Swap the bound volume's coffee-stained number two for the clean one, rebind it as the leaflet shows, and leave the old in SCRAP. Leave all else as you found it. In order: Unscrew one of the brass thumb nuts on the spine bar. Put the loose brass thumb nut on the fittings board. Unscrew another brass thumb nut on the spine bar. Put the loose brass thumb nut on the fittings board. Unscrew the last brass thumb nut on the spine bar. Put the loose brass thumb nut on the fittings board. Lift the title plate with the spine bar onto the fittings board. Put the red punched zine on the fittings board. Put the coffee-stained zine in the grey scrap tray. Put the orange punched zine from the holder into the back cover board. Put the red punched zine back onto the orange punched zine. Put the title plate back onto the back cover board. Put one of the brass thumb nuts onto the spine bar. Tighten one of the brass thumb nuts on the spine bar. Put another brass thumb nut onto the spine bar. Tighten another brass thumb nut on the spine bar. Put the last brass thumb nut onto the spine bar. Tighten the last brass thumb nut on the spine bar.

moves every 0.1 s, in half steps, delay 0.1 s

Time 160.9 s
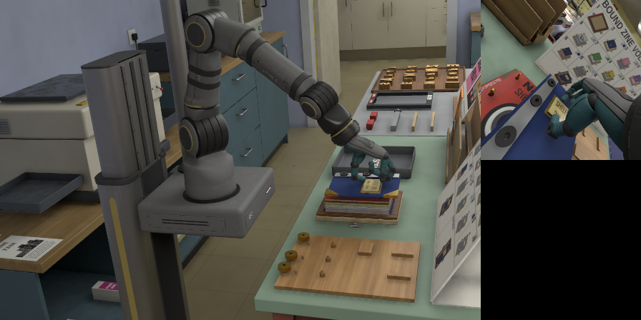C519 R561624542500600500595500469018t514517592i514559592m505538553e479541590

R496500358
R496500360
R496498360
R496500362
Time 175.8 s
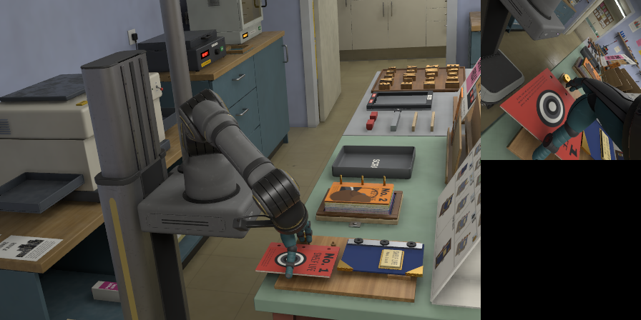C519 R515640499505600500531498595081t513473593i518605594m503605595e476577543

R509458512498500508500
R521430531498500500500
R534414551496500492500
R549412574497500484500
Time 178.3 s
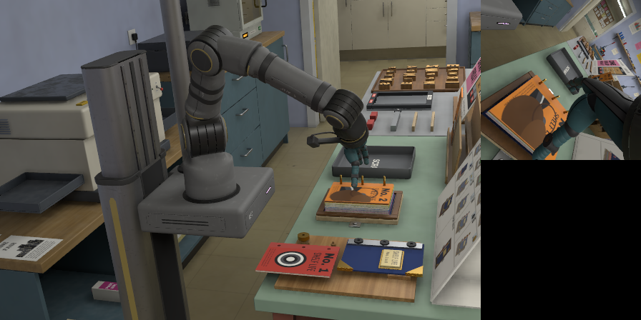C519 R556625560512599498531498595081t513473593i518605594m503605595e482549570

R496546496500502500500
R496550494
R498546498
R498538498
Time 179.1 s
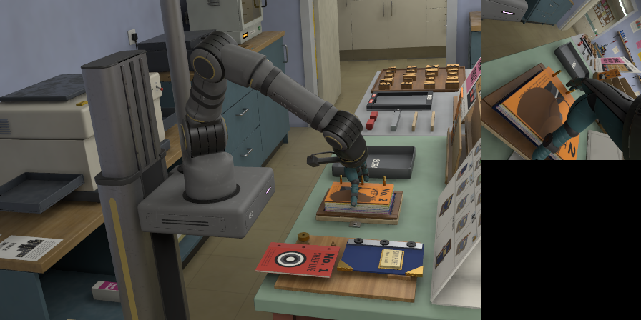C519 R555636559512599498532498595081t513473593i518605594m503605595e483552565

R500500498
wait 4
R500500498
hold
hold
Rt500504503i500494504m500495504
hold
Ri500494504m500495504
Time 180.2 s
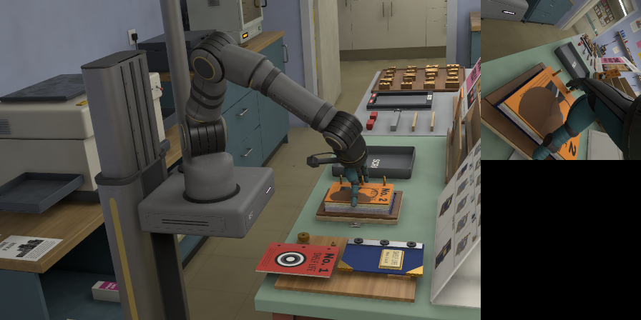C519 R555636559512599498532499595081t513474594i518604595m503605596e483552565

Rt500502502i500499500m500494504
Rt500502501m500499500
Rt500502501i500501499
Rt500503502
Rt500503502i500501499
R502498500t500504502
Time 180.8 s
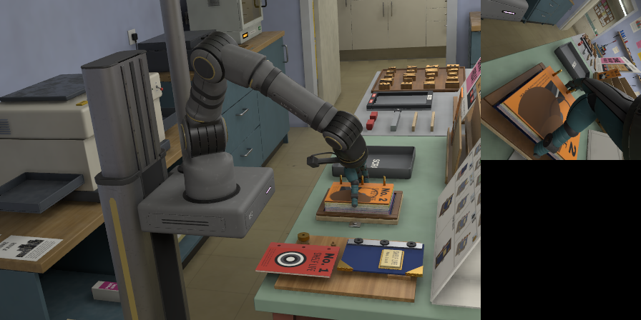C519 R555636559512599498532498595081t512480598i518602596m503601598e483552565

hold
Rt500502501i500502499
Rt500501500i500499500m500498500
R500500500t500504502i500497502m500497501
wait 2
Rm500497501
hold
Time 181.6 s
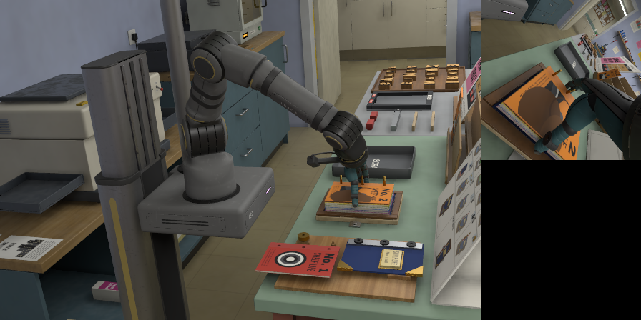C519 R555636559512599497532499595081t512482599i518601596m503601599e483552565

hold
Ri500498501
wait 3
R500494500
R500488500
R500482500
R500478500
R500476500
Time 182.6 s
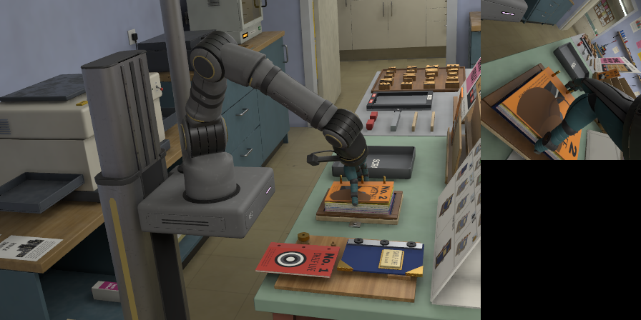C519 R555634559512599497532499595081t513482599i518601596m503601599e483551566

R502476500
R502472500
R502468500
R500464500
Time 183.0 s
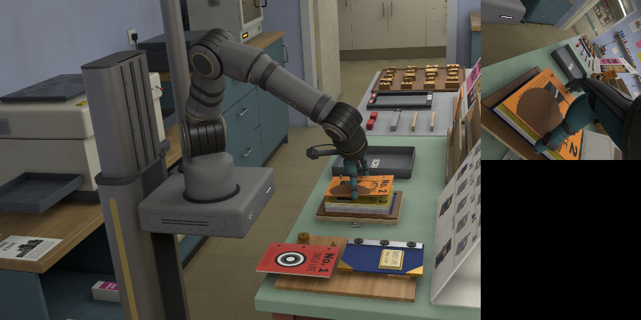C519 R555631559512599497532499595081t513482599i518601597m503601599e482550567

R500466500
R500474500
hold
hold
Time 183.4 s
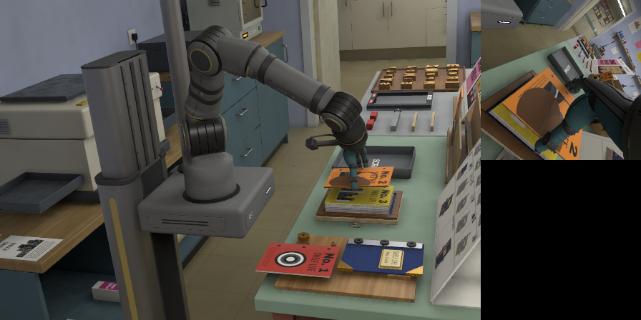C519 R555626559512599497532499595081t513482599i518601597m503601599e481549570

hold
hold
R505500514500510500500
R511500532502522500500
R520498557502538500500
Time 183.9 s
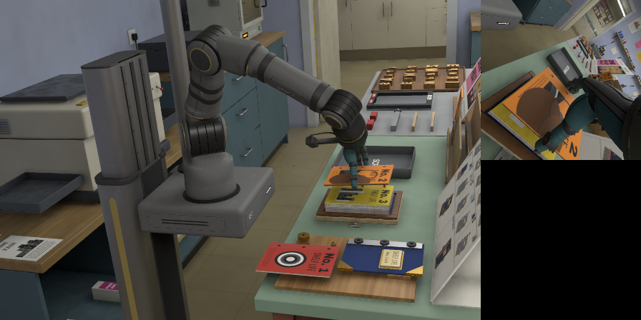C519 R555625559512599497532498595081t513482599i518601597m503601599e481548570

R529498573502550502500
R537498580502558502500
R547500582502562502500
R555500580502564500500
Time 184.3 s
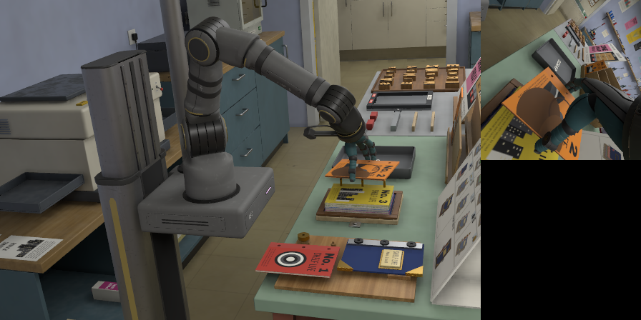C519 R559625569510599496553498584081t513482599i518601597m503601599e480544578

R565498579502564500500
R569498583502564500500
R568498587502564502500
R562498595502564502500
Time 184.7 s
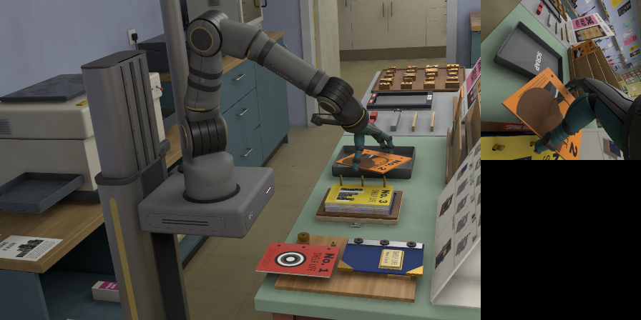C519 R568625582507600493579498561081t513482599i518601597m503601599e480541587

R554498600502564500500
R542498602500560500500
R532496603500558498500
R520496603502556498500
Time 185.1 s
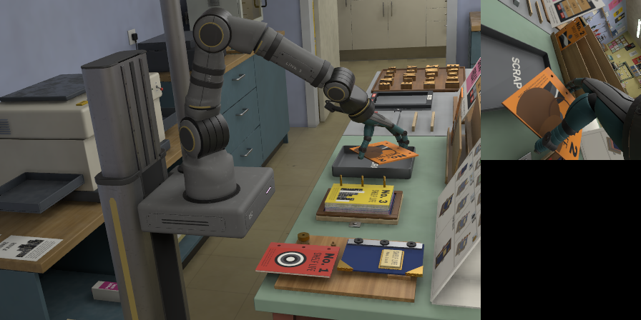C519 R577625596503600492595500531081t513482599i518601597m503601599e483541594

R510494601502558498500
R500494596502560498500
R494496590502562498500e512504543
R491506572500558498500
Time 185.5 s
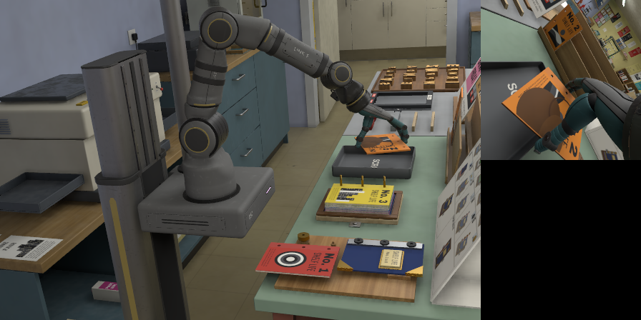C519 R578625612499600492600501501081t513482599i518601597m503601599e484541601

R488522554500550498500
R491534532500536498500
R493544516500524498500
R496538506t499504501
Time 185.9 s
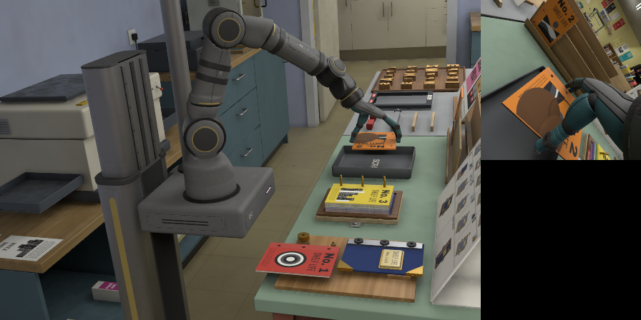C519 R577627622498600493596500473081t513482599i518601597m503601599e488542606

hold
hold
hold
hold
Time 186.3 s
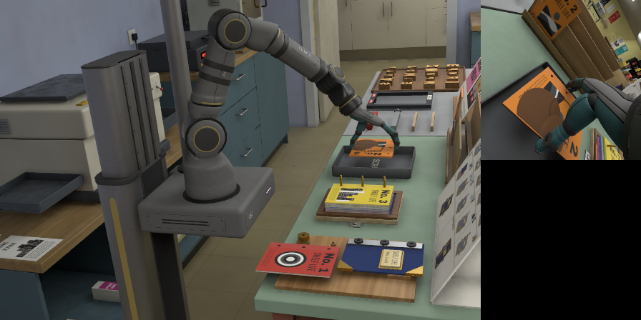C519 R576632623498600493595500468081t512483599i518601597m503601599e490543607

R500502498
R502516498502500500500
R504532500502500498500
R504544500
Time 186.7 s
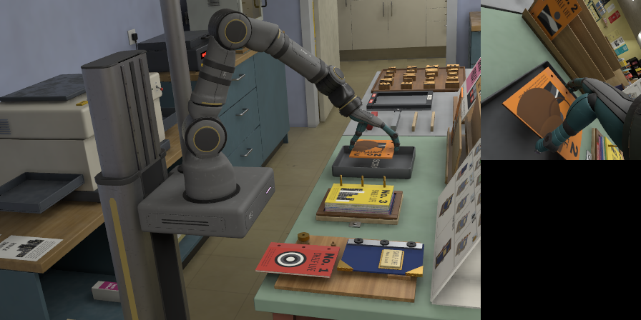C519 R576633623498600493595500468081t512483599i518601597m503601599e490543608

R502548500
R500542498
R500532498
R500520498
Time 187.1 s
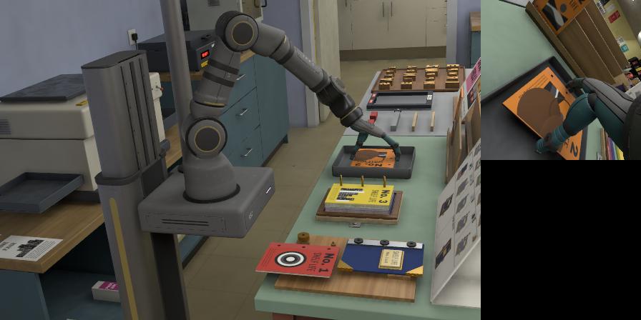C519 R577641624499600493595499468081t512483599i518601597m503601599e494545609

hold
hold
Rt501504502
hold
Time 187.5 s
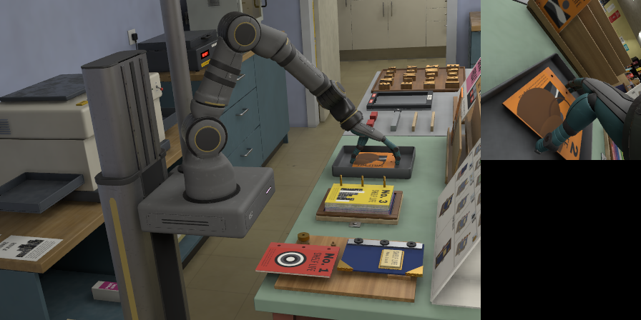C519 R577642624499600493595499468081t512483599i518601597m503601599e496545609

hold
Rt500502501i500499501m500498501
Rt499500500i500501500m500501500
Rt498499499i500501499m500501499
